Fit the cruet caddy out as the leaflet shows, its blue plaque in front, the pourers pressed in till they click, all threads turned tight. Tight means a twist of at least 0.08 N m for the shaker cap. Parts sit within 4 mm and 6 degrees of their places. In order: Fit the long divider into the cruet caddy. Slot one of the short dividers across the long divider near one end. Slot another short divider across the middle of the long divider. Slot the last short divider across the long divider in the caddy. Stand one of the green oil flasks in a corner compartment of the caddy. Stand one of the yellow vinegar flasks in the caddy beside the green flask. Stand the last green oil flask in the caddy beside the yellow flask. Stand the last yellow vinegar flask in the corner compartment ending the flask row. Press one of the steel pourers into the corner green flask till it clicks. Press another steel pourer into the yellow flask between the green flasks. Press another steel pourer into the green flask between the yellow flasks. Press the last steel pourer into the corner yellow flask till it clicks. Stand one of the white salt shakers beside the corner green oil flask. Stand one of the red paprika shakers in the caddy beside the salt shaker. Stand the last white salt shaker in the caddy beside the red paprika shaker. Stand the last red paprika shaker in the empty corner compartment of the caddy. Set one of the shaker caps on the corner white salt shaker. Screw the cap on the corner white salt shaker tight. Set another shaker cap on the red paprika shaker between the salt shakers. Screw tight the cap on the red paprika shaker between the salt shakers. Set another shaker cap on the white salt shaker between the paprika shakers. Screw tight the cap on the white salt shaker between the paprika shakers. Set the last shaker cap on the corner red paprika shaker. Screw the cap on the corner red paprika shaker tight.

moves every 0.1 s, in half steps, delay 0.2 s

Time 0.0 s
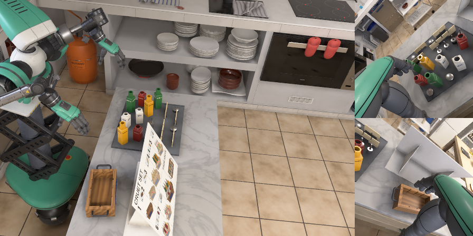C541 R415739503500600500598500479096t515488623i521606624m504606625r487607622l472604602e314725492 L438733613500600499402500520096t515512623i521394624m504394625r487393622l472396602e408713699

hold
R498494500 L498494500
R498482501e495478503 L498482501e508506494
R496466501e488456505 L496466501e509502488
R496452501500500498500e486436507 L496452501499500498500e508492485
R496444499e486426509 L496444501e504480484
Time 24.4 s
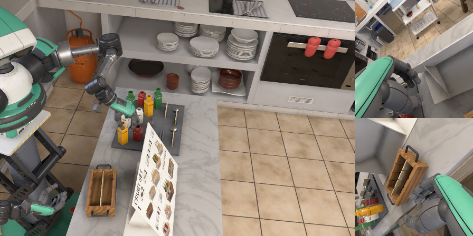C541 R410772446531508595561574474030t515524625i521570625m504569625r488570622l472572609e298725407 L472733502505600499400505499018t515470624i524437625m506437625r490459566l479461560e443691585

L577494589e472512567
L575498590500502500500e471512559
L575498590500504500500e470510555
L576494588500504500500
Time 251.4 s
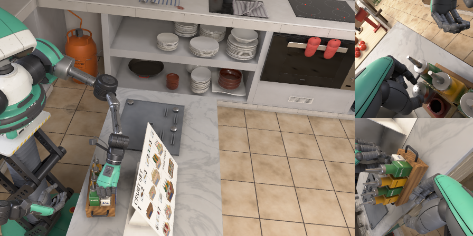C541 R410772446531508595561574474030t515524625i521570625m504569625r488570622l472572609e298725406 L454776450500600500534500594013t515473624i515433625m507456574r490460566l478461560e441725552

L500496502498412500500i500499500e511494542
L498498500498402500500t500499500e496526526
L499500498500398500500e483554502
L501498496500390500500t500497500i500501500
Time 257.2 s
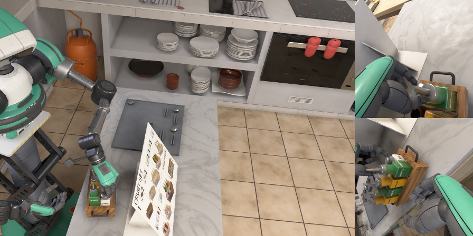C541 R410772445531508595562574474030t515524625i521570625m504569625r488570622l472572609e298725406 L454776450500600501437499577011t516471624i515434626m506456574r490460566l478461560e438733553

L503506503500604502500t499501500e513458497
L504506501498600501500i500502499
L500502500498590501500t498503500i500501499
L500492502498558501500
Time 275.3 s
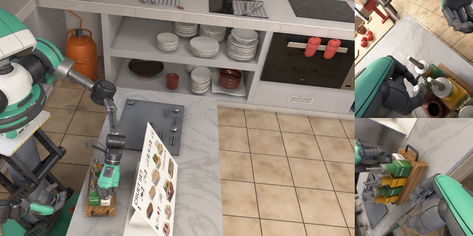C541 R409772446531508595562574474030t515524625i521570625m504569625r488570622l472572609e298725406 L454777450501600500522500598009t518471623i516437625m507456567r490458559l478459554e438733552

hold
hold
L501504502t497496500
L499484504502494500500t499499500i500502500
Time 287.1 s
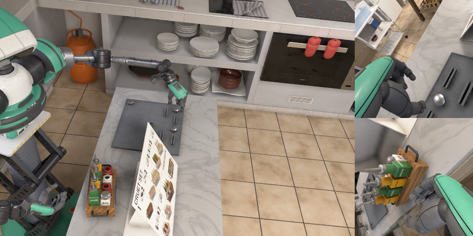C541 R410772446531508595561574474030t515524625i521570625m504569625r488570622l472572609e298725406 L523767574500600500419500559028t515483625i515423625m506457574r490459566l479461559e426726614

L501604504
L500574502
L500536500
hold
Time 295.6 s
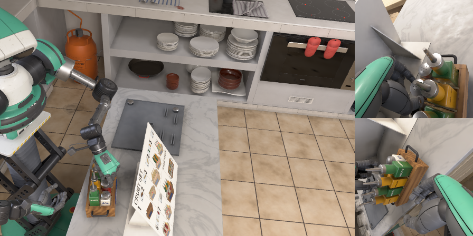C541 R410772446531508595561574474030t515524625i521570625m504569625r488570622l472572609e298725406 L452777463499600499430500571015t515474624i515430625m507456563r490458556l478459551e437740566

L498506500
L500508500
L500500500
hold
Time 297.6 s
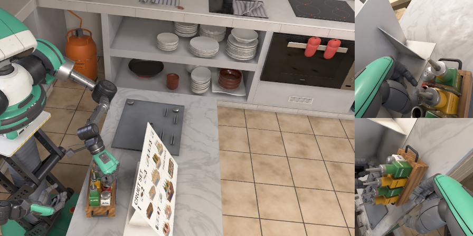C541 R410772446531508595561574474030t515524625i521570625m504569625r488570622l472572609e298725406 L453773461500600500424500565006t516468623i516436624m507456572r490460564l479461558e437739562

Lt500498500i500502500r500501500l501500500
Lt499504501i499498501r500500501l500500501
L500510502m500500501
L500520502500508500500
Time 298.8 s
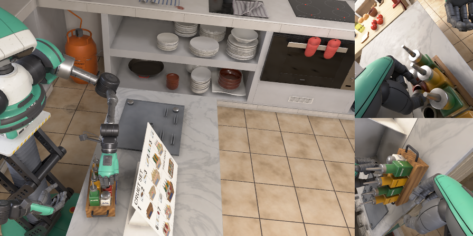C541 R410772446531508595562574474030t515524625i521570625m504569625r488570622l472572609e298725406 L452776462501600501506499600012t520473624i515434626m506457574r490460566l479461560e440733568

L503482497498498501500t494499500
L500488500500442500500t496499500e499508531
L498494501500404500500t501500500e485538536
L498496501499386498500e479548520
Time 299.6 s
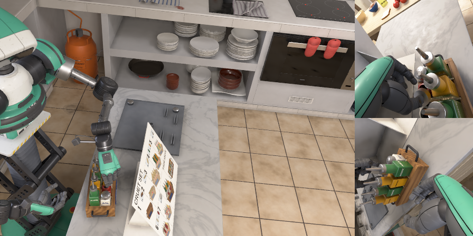C541 R410772446531508595561574474030t515524625i521570625m504569625r488570622l472572609e298725406 L453774462500600501455499589013t515473625i515434626m506456575r490460566l479461560e437739568

L500518500500486498500
L500516502502550500500
L500512502502596500500
L503510503502616500500
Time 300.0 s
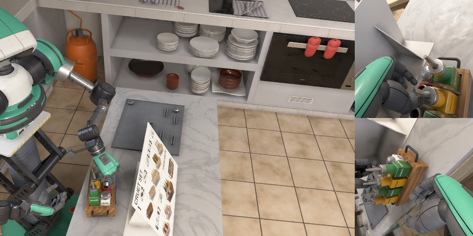C541 R410772446531508595562574474030t515524625i521570625m504569625r488570622l472572609e298725406 L453775461500600500427500569013t515473625i515434626m506456574r490460566l479461560e435742562

L506508501500618500500e521462515
L506506501498616501500t498497500e517466490
L508504500498608501500t495498499i500498500
L505490497495576503500t494497499
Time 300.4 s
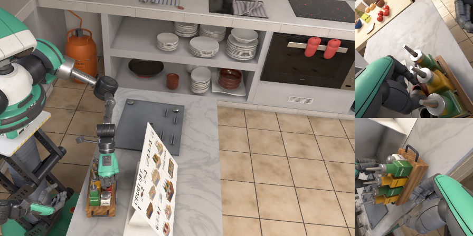C541 R410772446531508595562574474030t515524625i521570625m504569625r488570622l472572609e298725406 L452776462501600502495498600014t519475625i515435626m506456574r490460566l479461560e438737567

L503482497496530501500
L500484498498468500500t496496499
L498492500500420500500t500499500e490528535
L498498501500392500500t502501500e475552527
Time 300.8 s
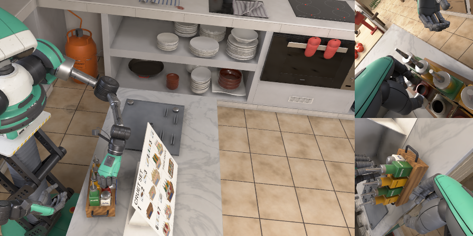C541 R410772445531508595561574474030t515524625i521570625m504569625r488570622l472572609e298725406 L453774461501600500534500594013t513473624i516433626m506456575r490460566l479461560e440734562

L498498500498384500500t502500500i499502500
L500496498499382498500t502497499i500504499m500500499
L501498496500382498500t501500500i500501500m500500499
L500506498500410498500t501500500m501500500
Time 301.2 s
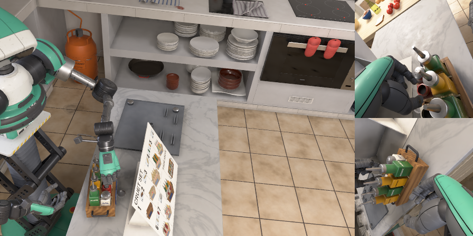C541 R410772446531508595561574474030t515524625i521570625m504569625r488570622l472572609e298725406 L453774462500600500464500593012t514473624i515434626m506456575r490460566l479461560e436741567

L500516498m500500501
L500520502502522499500
L500512502502578500500
L501504504500610500500
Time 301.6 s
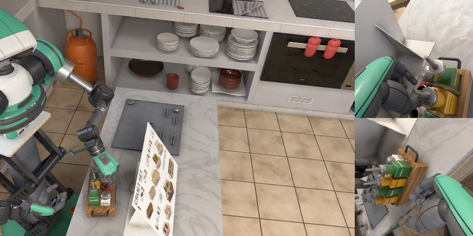C541 R410772445531508595561574474030t515524625i521570625m504569625r488570622l472572609e298725406 L453776461500600500424500565011t515472624i516434626m506456574r490460566l479461560e433745561

L501500502498618501500
L502498500498618501500
L502498499498618501500
L500490498498594501500t499502501i499499500
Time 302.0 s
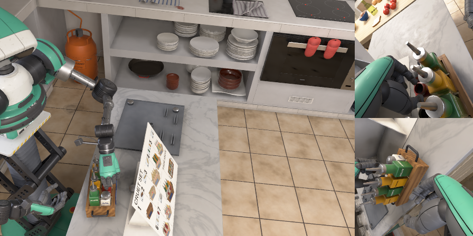C541 R410772446531508595561574474030t515524625i521570625m504569625r488570622l472572609e298725406 L452777462500600501486499599011t516472624i516434626m506456575r490460566l479461560e436741567

L498478500498552501500
L498476500500492502500t500501500
L500486500500436500500
L500498502500398500500e487530536
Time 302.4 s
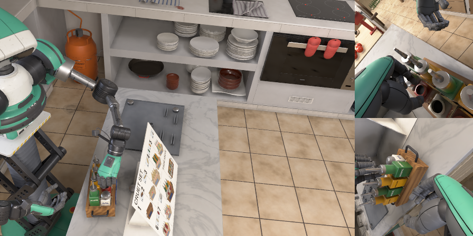C541 R410772445531508595561574474030t515524625i521570625m504569625r488570622l472572609e298725406 L453775461501600500536500593014t515474625i515433626m506456575r490460566l479461560e438737562

L500498500498384500500
L500498498499378498500t500498500i500501500
L501498496500378498500
L499504498500398498500t500499500
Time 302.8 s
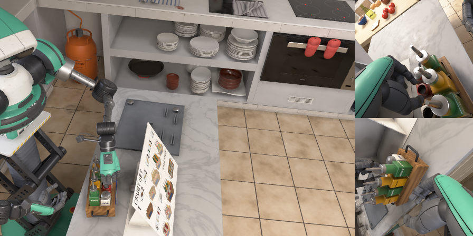C541 R410772446531508595561574474030t515524625i521570625m504569625r488570622l472572609e298725406 L453774462500600500470500595013t515473624i515433626m506456575r490460566l479461560e436741567

L500514498500442498500
L500520500500500498500
L500516502502562499500
L499506504502602500500
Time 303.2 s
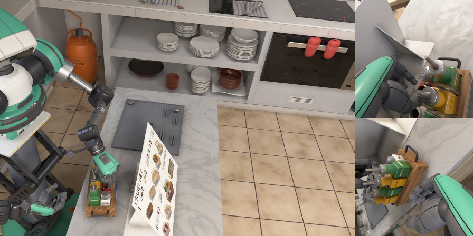C541 R410772445531508595561574474030t515524625i521570625m504569625r488570622l472572609e298725406 L453776461500600500424500565011t515472624i515434626m506456575r490460566l479461560e433745561

L501500502500618502500
L502498500498618501500
L500498500498618501500
L498496500498604501500
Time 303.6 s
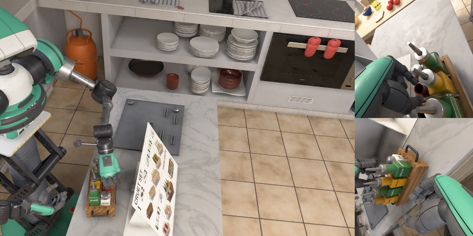C541 R410772446531508595561574474030t515524625i521570625m504569625r488570622l472572609e298725406 L453777462500600502480498598011t515472624i515434626m506456575r490460566l479461560e436742567

L499496498497564503500
L500496498498526501500
L500500502
hold
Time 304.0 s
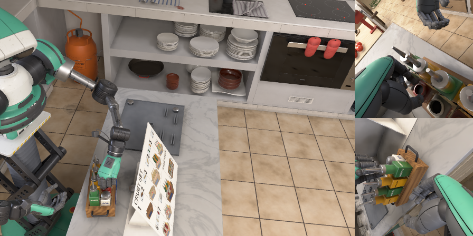C541 R410772445531508595561574474030t515524625i521570625m504569625r488570622l472572609e298725406 L453777461500600500537500593012t515472624i515434626m506456575r490460566l479461560e437738562

Lt500501500i500499500
L500492498t500502500
L500480498500498500500
L500480498500468500500
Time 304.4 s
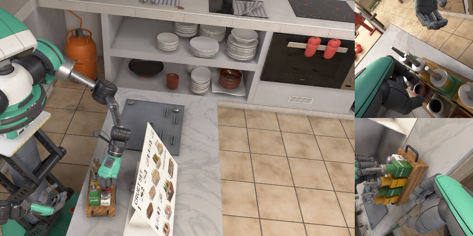C541 R410772446531508595561574474030t515524625i521570625m504569625r488570622l472572609e298725406 L453777462501600500537500593012t515472624i515434626m506456575r490460566l479461560e437738561

L500488500502424500500
L500498502500394500500
L498498501499386498500
L500498500499384498500t500498499i500503499m500500499
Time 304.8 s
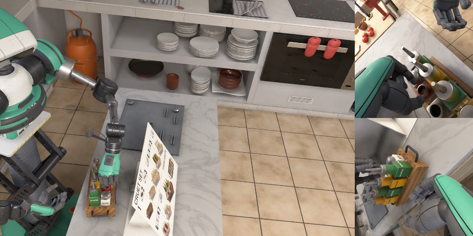C541 R410772446531508595561574474030t515524625i521570625m504569625r488570622l472572609e298725406 L453774461500600501506499600014t515474624i515433626m506456575r490460566l479461560e438738564

L500498498500380498500t501493499i501508498m500500498r500500498l500500498
L500504498500402498500t500499500i500502500m500500499r500500499l501500500
L499516498500446498500t500496499i500504499m500500499l500500499
L500522500500508498500t499502501i499496501m500500501r500500501l500500501
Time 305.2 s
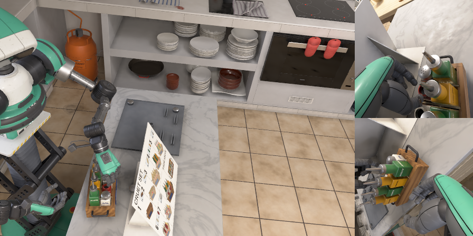C541 R410772446531508595561574474030t515524625i521570625m504569625r488570622l472572609e298725406 L453774462500600500433500574008t516470624i516438624m506456573r490460565l479461559e436742565

L500516502502568500500
L501506504502606500500
L501500502500618500500i500499500
L502498500498618501500e523460506
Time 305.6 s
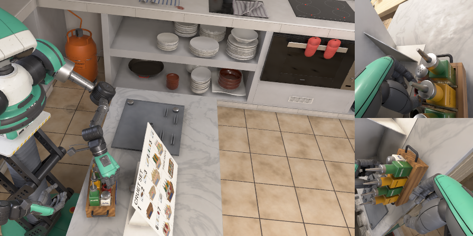C541 R410772446531508595561574474030t515524625i521570625m504569625r488570622l472572609e298725406 L452777461500600501445499583010t515471624i515435625m506456574r490460566l479461559e435744564

L500498500498614501500
L502492500498600501500t500502500i500498500
L500482498497562503500
L500476500500512502500
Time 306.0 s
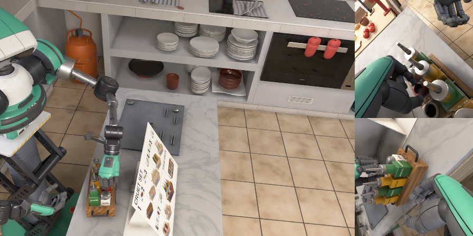C541 R410772446531508595561574474030t515524625i521570625m504569625r488570622l472572609e298725406 L453778462501600501520499598011t515472625i515435625m506456574r490460566l479461560e439737566

L500484502500452500500
L500494502500408498500e489524538
L498500500500386500500
L499498498498382500500t500498500i499501500
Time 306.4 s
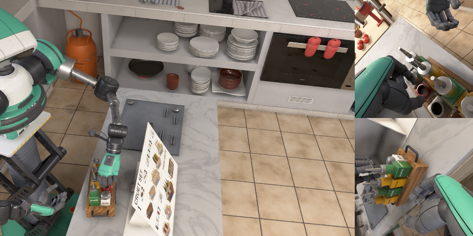C541 R410772446531508595561574474030t515524625i521570625m504569625r488570622l472572609e298725406 L453774462501600501516499599014t515474625i515433625m506456574r490460566l479461560e439735564

L500498498499382498500t500494499i500504499m500500499
L500500498499386498500t500498500i500501500m500500501
L500508498500424498500m500500501
L500520498500474498500m500500501
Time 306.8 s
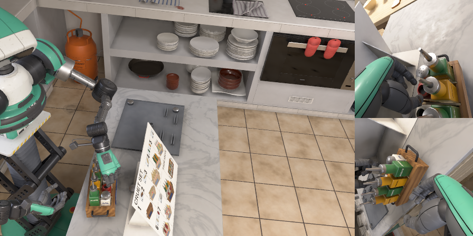C541 R410772446531508595561574474030t515524625i521570625m504569625r488570622l472572609e298725406 L453774462500600500441500581009t515471624i515435625m506456574r490460566l479461560e436741566

L500518500502540499500
L500510502502590500500
L501500504500614500500
L501500502498618501500e522464518
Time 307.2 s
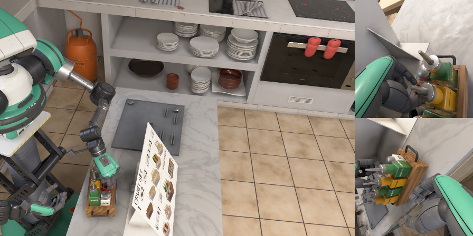C541 R410772445531508595561574474030t515524625i521570625m504569625r488570622l472572609e298725406 L452777461500600501437499578011t515471625i515434625m506456575r490460566l479461560e435743563

L500498500498616501500
L500498498498612501500t501501500
L499488498498582501500t501502500i500498500
L500478500t500502500
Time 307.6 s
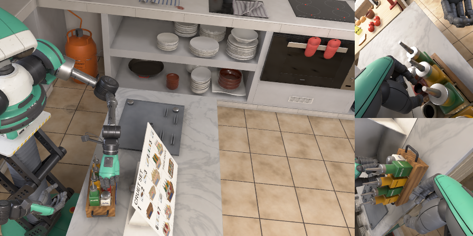C541 R410772446531508595561574474030t515524625i521570625m504569625r488570622l472572609e298725406 L453778462501600501511499599011t515471625i515434625m506456575r490460566l479461560e438737567

L500478502500478502500
L500488502500426500500e492518533
L498498501500394500500e476548529
L500498500500382500500t500498500
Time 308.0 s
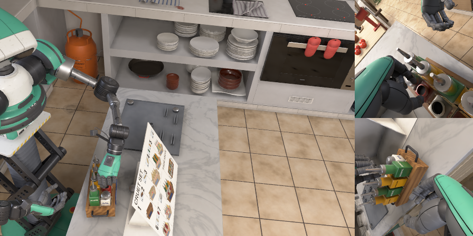C541 R410772445531508595561574474030t515524625i521570625m504569625r488570622l472572609e298725406 L453774461501600500524499597014t515473625i515433625m506456575r490460566l479461560e439735563

L500500498500378500500t500496499i500502499m500500499
L501496496499378498500t500492498i500506499m500500498r500500499l500500499
L499504496499406498500t500498500i500501500m500500499r500500501l501500500
L500516498500450498500t500496499i500503499m500500499r500500499l500500499
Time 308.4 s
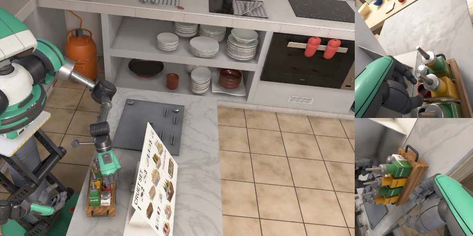C541 R410772446531508595561574474030t515524625i521570625m504569625r488570622l472572609e298725406 L453775462499600501448499585011t515471624i516434625m506456574r490460566l479461560e435742566

L500522500502514499500t500504501i500499501m500500501r500500501l500500501
L500514502502572499500
L501504502500608500500
L501498502500618500500
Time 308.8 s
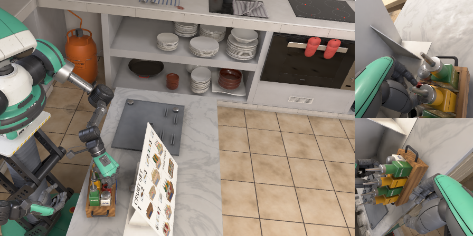C541 R410772445531508595561574474030t515524625i521570625m504569625r488570622l472572609e298725406 L452777461500600501432499573008t515469624i516436625m506456574r490460566l478461559e433746562

L502498500498618501500
L500498500498618501500i499500500
L500492498497598503500t500502500i499498500
L498482500498556501500i499497500
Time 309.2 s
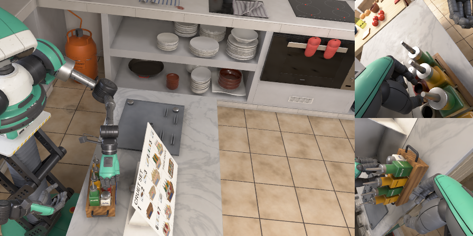C541 R410772446531508595561574474030t515524625i521570625m504569625r488570622l472572609e298725406 L453778462501600501504499600010t515471624i516435626m507456574r490460566l478461560e437740567

L500476500498498501500t500502500
L500486502500440500500i500499500
L500494502500402500500
L498500500500386500500
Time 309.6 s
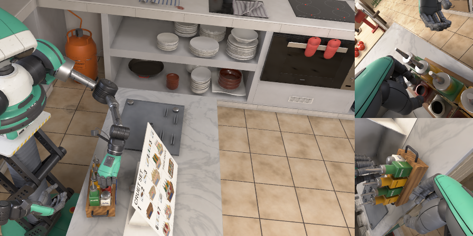C541 R410772445531508595561574474030t515524625i521570625m504569625r488570622l472572609e298725406 L453775461501600500529500596014t515473624i515433626m507456574r490460566l478461560e438737562

L499498498499382498500t500498500i500503500
L501500496500380498500t501493499i501507499m500500498r500500498l501500498
L501500496499392498500t500499500i500501500m499500500r500500499l501500500
L500510498499434498500i500499500m500500501
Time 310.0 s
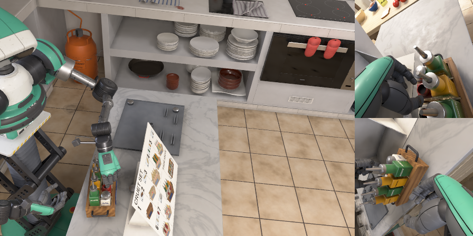C541 R410772446531508595561574474030t515524625i521570625m504569625r488570622l472572609e298725406 L453775462500600501454499589012t515473624i515434626m507456574r490460566l478461560e437740567

L498520500500488498500t500502500m500500501r500500501l500500501
L500518502502552500500t500501500
L500508502502596500500
L503500503500614500500
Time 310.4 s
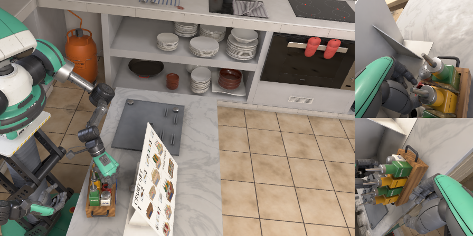C541 R410772445531508595561574474030t515524625i521570625m504569625r488570622l472572609e298725406 L452777461500600500428500569011t515472624i515435626m506456574r490460566l479461560e434744562

L502498500498616501500e521460513
L500498500498614501500
L500496500498608501500t500502500i500498500
L498488500498574501500
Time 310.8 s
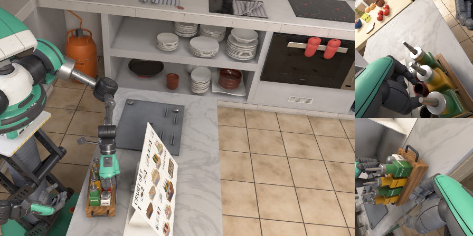C541 R410772446531508595561574474030t515524625i521570625m504569625r488570622l472572609e298725406 L453778462501600501495499600011t515472624i515435626m506456574r490460566l479461560e437739567

L500478500498530501500
L500482500500468502500
L500490502502418500500e490528533
L500498502500388500500e475552527
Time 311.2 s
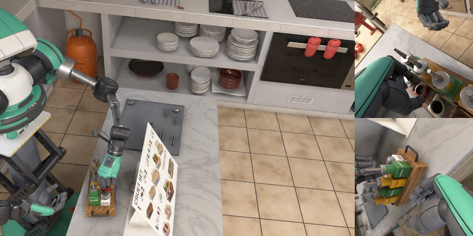C541 R410772445531508595561574474030t515524625i521570625m504569625r488570622l472572609e298725406 L453775461501600500535500594014t515474624i515433626m506456574r490460566l479461560e439735562

L500498500499380498500t500498500i500502500
L501496496499378498500t500497499i500504499l500500499
L499498496500380498500t500499500i500501500
L500508498499414498500t500498500i500503500
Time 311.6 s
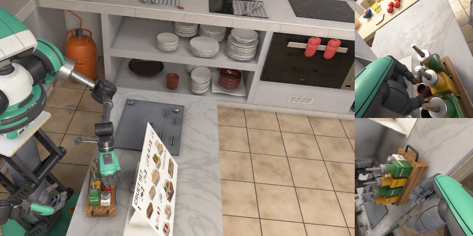C541 R410772446531508595561574474030t515524625i521570625m504569625r488570622l472572609e298725406 L453775462500600501462499593013t515473624i515434626m506456574r490460566l479461560e436742567

L500518498500462498500t500494499i500506498m500500498r500500498l500500499
L500520500502528499500t500500501i499500500m499500500r499500500l500500501
L500510502502582500500m500500501r500500501l500500501
L501502504500612500500t500503501r500500501
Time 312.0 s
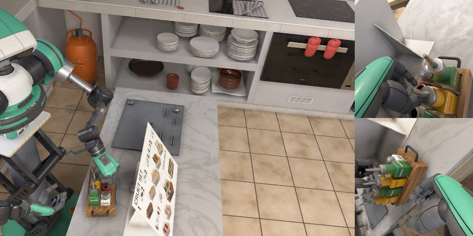C541 R410772445531508595561574474030t515524625i521570625m504569625r488570622l472572609e298725406 L453777461500600500425500566006t515469624i516439624m506456573r490460565l479461559e432746561

L501500502498618501500i500498500
L500498500498618501500
L500498500498616501500
L499498498498590501500
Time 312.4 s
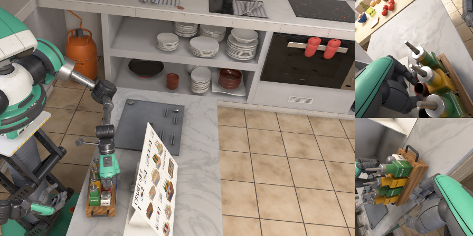C541 R410772446531508595561574474030t515524625i521570625m504569625r488570622l472572609e298725406 L453778462501600501488499599010t515471625i515435625m506456575r490460566l478461560e435742567

L500498498498546501500
hold
L500498502500502502500
hold
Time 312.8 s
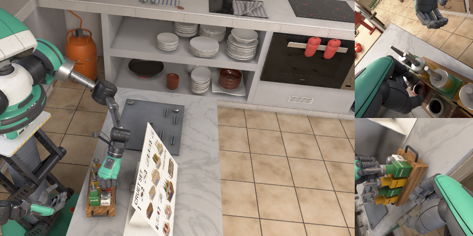C541 R410772445531508595561574474030t515524625i521570625m504569625r488570622l472572609e298725406 L453778461501600500537500593010t515471625i515435625m506456575r490460566l478461560e437739561

hold
hold
hold
hold
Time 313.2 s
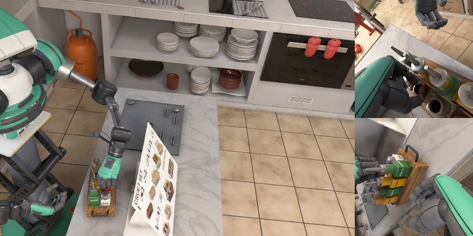C541 R410772446531508595561574474030t515524625i521570625m504569625r488570622l472572609e298725406 L453778461500600500538500593010t515471625i515435625m506456575r490460566l478461560e437738561

L498500500
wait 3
L502488500t500502500i500498500
L502478500500492500500
L502480499500454498500t500502500
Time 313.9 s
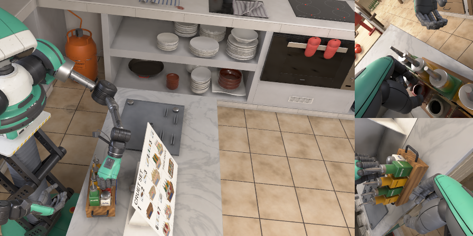C541 R410772446531508595561574474030t515524625i521570625m504569625r488570622l472572609e298725406 L452778461500600500538500593010t515471625i515435625m506456575r490460566l478461560e437739561

L500492500502414499500
L498498501500390500500
L498498500498384500500t500498500i500501500
L498500500499382498500t500495499i500502500m500500499
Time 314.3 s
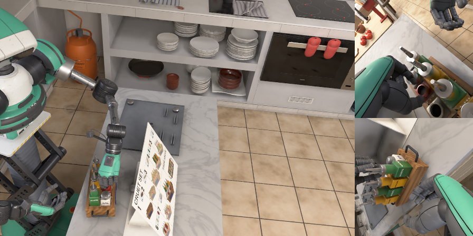C541 R410772446531508595561574474030t515524625i521570625m504569625r488570622l472572609e298725406 L453775461501600501510499600013t515473625i515433625m506456575r490460566l478461560e437739565

L499500498500384498500t500499500i499500500
L499508498500416498500i500501500
L500518498500462498500t500501500
L500520502502528499500i500501500
